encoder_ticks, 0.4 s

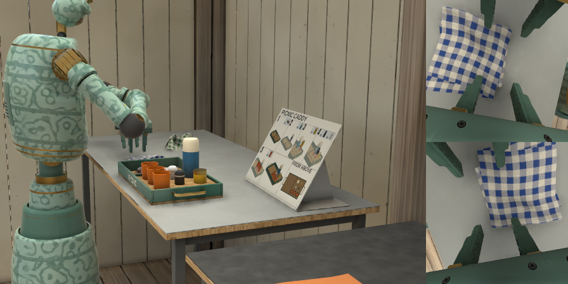R joints 46 31 -65 122 93 -120 26, 342 -84 63, 0 14 -99, 100 2 0, 45. L joints 62 30 -85 119 84 -87 23, 337 13 63, 0 -34 -94, -100 -2 1, 46. Torso joints 340. Base. Camera -256 -2447 556, 36 91 -19, 93 -37 0
2572,2405,1305,3437,3111,682,2341,45,2754,2385,1077,3401,3004,1060,2313,46,340,0,0,2048

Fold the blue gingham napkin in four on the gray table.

2527,2394,1318,3408,3055,702,2294,45,2726,2375,1070,3369,2968,1084,2286,46,340,0,0,2048
